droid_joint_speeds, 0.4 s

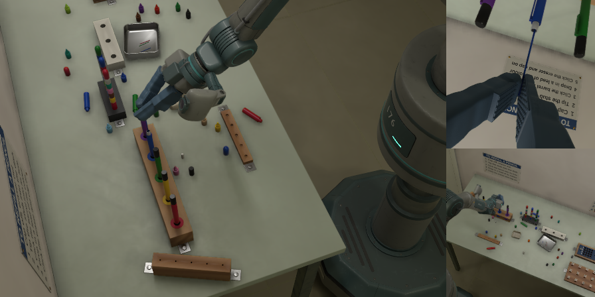R joints 10 40 109 -29 -27 18, 748 -72 224, 82 8 -57, -10 100 0, 2. Torso joints 235. Base. Camera 755 701 1217, -13 -54 -83, -97 24 -1

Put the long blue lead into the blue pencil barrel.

[0.00, 0.21, -0.02, 0.15, -0.17, -0.18, 1.00, 0.000, 0.000, 0.000, 0.000]
